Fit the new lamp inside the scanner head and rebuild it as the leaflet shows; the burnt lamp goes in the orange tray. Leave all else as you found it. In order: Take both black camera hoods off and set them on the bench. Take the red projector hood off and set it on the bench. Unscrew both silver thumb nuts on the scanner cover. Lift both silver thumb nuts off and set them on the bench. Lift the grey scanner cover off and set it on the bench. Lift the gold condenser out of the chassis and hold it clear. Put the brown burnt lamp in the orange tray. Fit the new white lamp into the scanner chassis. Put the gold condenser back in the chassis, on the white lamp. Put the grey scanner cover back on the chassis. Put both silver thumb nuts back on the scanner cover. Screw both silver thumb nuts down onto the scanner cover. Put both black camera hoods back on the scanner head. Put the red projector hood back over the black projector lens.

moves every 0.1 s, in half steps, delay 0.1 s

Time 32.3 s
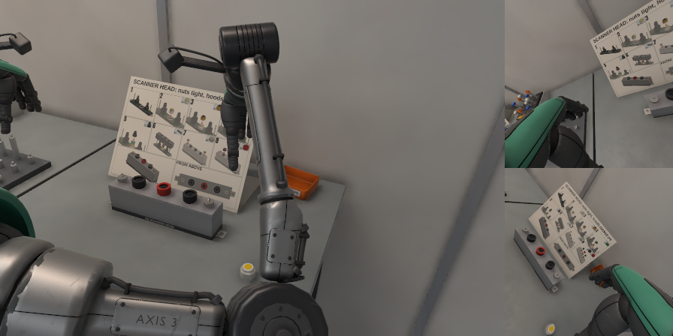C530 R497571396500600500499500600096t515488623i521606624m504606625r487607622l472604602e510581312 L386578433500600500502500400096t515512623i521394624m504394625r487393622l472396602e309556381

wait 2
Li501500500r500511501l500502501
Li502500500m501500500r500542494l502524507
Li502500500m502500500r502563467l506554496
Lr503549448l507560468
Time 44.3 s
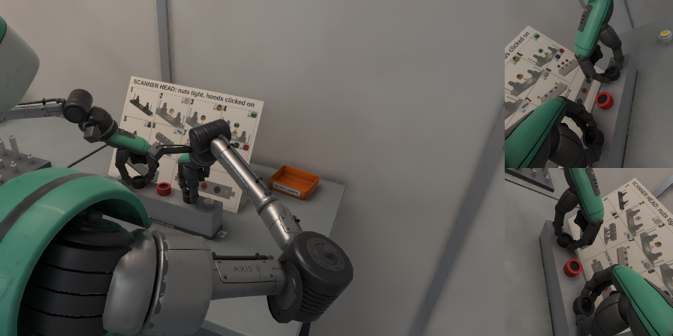C530 R473624436500600500461500592025t515525624i524567625m506564625r490540563l479539557e526594344 L438624449500600500408500461025t515473624i524434626m506434625r490460562l479460557e332581424

R500484500 L500486500r500500497l500500498
R498482501r500500497l500500498 L500482500t503471489i497518494m499515494r500500497l500500498
R497486499t503532488i497483495m500486494r500501497l500500498 L497486499t503474491i498516495m499513495l500499498
R500492500t503528490i497485495m500487494l500500498 L499492498r500499498l500499498
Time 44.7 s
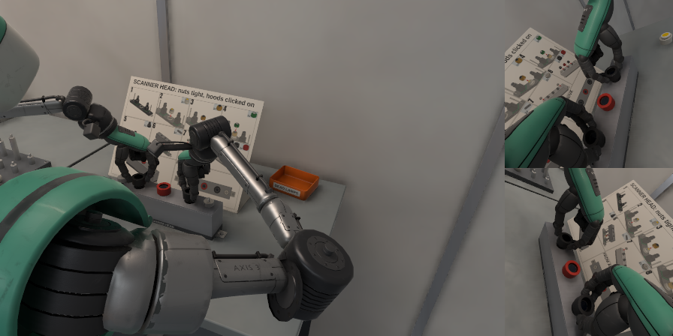C530 R473621435500600500461500592024t515525624i525566625m505564625r490540560l479540554e526593344 L438621449500600500408500461025t515474624i524434626m506434625r490460559l479460554e332580424

R500492500t503527491m500488495r500501498l500501498 L500494500r500499498l500499498
R500494500i497486495 L500494500
R500492500r500501499 L500494500
L499496498r499498499
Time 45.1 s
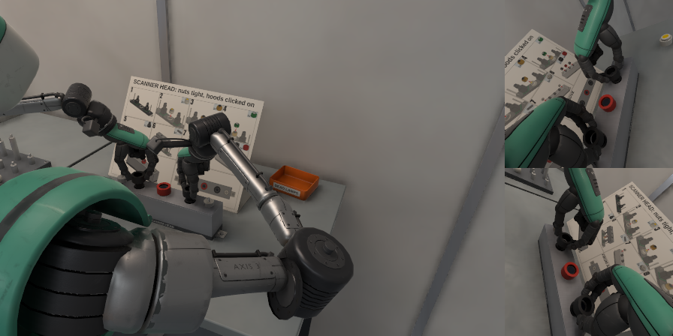C530 R473620436500600500461500592025t515525624i524566625m506564625r490541557l479541552e526593345 L438620449500600500408500461025t515474624i525434626m506434625r490459557l478459552e332580424

R500498500t504527491r499501499l500501499
hold
hold
R499492498t502526491r500501499 L500490500t503475491i497515495
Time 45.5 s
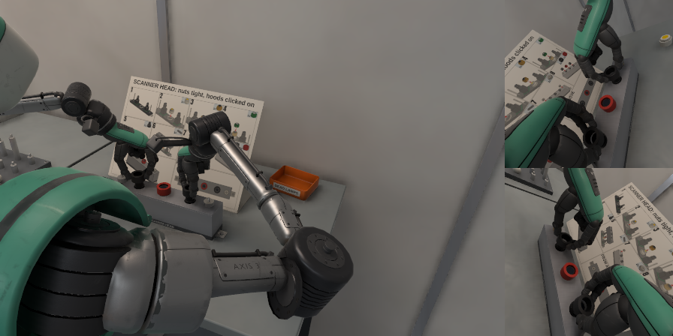C530 R473620436500600500461500592025t516525624i524566625m506564625r490542556l478542551e526593345 L438620449500600500408500461025t515474624i525434626m506434625r490458556l478459551e332580424

R504482499t502525492i498486496m500489496 L496482501t502476492i497514495m500512495
R522472496t502523493i498487496m500490496 L482472509t502478493i497514496m500511496
R543470489r500501500 L461470522i497513496
R567480484t502522493m500490496e523478461 L441480535t502479493e456484481
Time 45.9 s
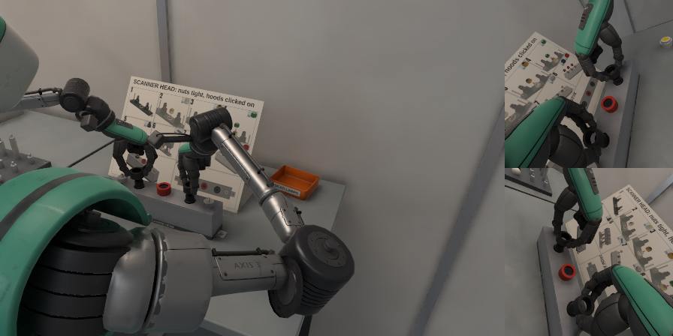C530 R474617435500600500461500592025t515525624i524566625m506564625r490543556l478542551e526592344 L436617450500600500408500461025t515474624i525434625m506434625r490458556l478459551e331579424

R582496480i498488496 L426496542m500510496e447486474
R592508478t501521494 L419508545500500500500
R592516478m500491497 L422516546
R581534481498500501500i498488497 L428534542t502479494i498512496
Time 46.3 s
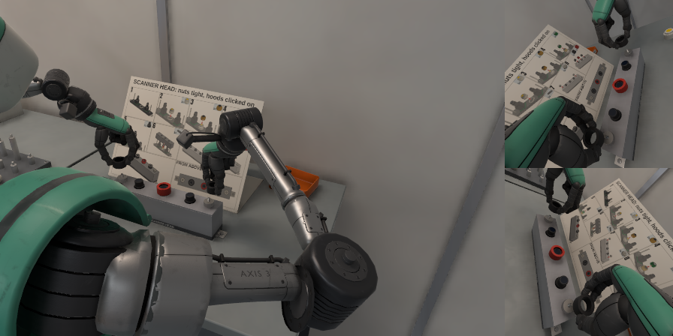C530 R492615431500600500461500592025t515525624i524566625m506564625r490543556l478542551e532588332 L420615459500600500408500461025t515474624i524434626m506434625r490458556l478459551e319576417

R565558485t502521494 L441554535
R543580489 L460578523
R526594494 L477590513i498512497m500509497
R512592497 L490590506
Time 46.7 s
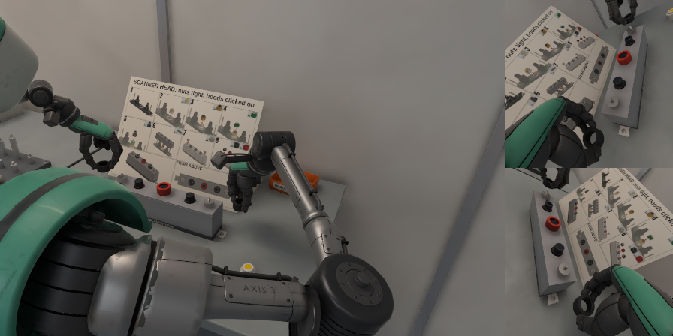C530 R504625428500600500461500592025t515525624i524567625m506564625r490543556l478542551e533589326 L410625465500600500408500461025t515474624i524434625m506434625r490458556l478459551e315578414

R506578498 L493578505
R501556497t502522493i498487496m499490495 L496558501
R501538497t502521494i498488496m499491496 L497538499
R500518500 L499518498
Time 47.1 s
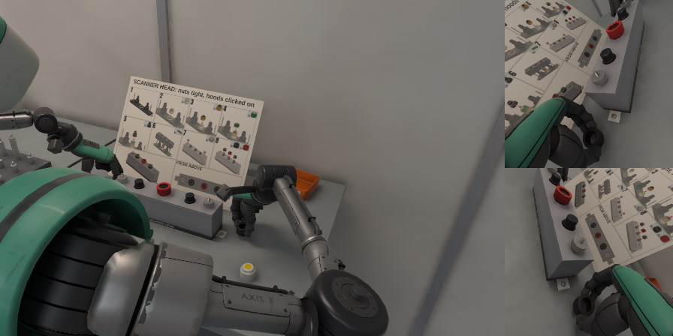C530 R506642428500600499461501592025t515525624i524566625m506564625r490543556l478542551e531593325 L408642466500600499408500461025t515474624i524434626m506434625r490458556l478459551e315583413

hold
Rt503524492i498487496m500490496
Rt503527491i498486496m500489496
Rt502522494i498489497m500491497 Lt503477493i498514496m500511496
R500502500t501507499i499496499m500497499 Lt503474491i498515495m500512495
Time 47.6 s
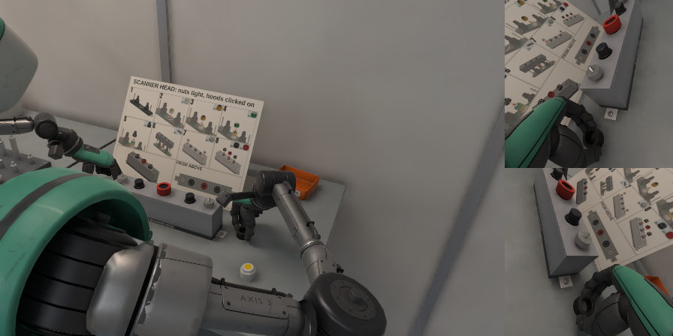C530 R506644428500600500461500592025t515525624i524566625m506564625r490543556l478542551e531594324 L408644465500600500408500461025t515474624i524434626m506434625r490458556l478459551e315584413

R500500500t500499500i500501500m500501500 Lt504471489i497517494m500514494
Rt500499500i500501500m500501500 Lt503478493i497513496m500510496r500499499l500499499
Rt500499500i500502500m500502500
Rt500498500i500502500m500502500 Lt503475492i498514496m499511496
R500496500t500495500i500506500m500508500r500499501l500499501 Lt503476493i498513496m499510496
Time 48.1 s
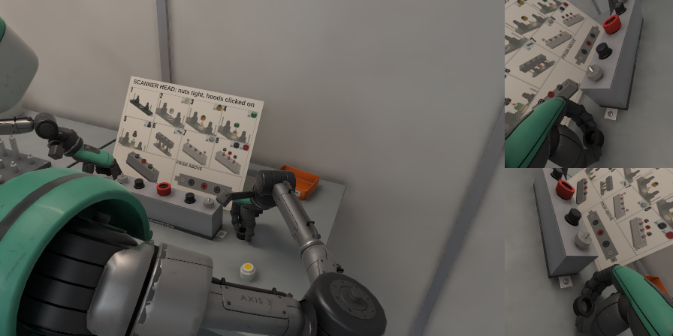C530 R506644428500600500461500592030t515522624i524569625m506566625r490543556l478542551e531594325 L408644465500600500408500461025t515474624i524434626m506434625r490457555l478458551e315584413

R500482500t500493500i500508500m500510500r500500503 Lt503478493
R500462500t500496500r500499505l500499504 Lt503475492i498514496m500511496
R498430501r500499503l501498505e508474503 Lt502478493i498513496m500509497
R493404503r500498506l501499505e510468509
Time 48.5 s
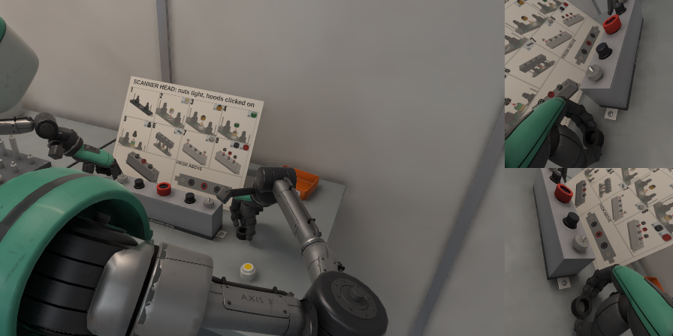C530 R506639428500600500461500592044t515516624i524576625m506576625r490542560l478540554e532592325 L408644466500600500408500461025t515474624i524434626m505434625r490457555l478458551e315584413

R485392506i499500500m501501500 Lt502479494i498512496e501494502
R475400508r500498503l500500503
R454426514500500500500r500500502 Lt503476493i498513496m500510496
R430460519 Lt502479494i498512497m500509497
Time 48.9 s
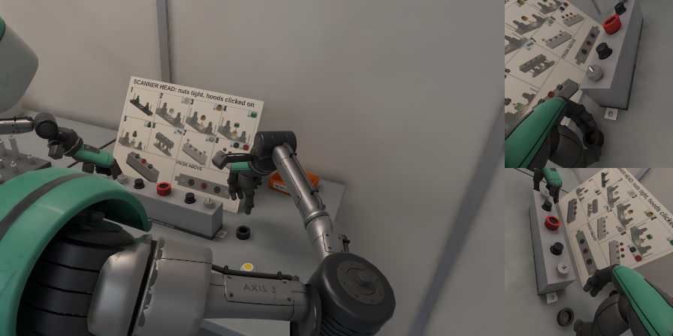C530 R502618429500600500461500592045t515516624i523577625m507577625r490540565l478539558e533587329 L408644466500600500408500461025t515474624i524434625m505434625r490457555l478458551e315583413

R417484524
R412492527 Lt503478493i497513496
R403494528 Lt503475492i497514496m500511496
R395496529 Lt503472490i497516495m500513495
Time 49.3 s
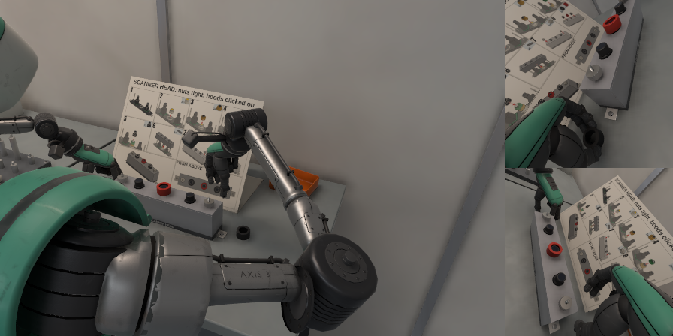C530 R485615434500600500461500592045t515516624i523577625m507577625r490540566l478539559e529590341 L408644466500600500408500461025t515474624i524434626m505434625r490457555l478458551e315583413

R392496530 Lt503471489i498517494
R393498530 Lt502478493i498513496m500509497
R407516526e463508558
R428534520t500503500i500498500m500498500
